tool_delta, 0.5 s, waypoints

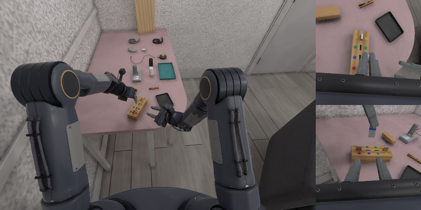R -37 631 498, -75 36 56, 49 -27 83, 34. L -131 589 566, 36 83 42, 90 -20 -38, 4. Camera 736, 0 76 65, 100 0 0

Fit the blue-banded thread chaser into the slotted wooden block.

R500501500 L479487541521497509496
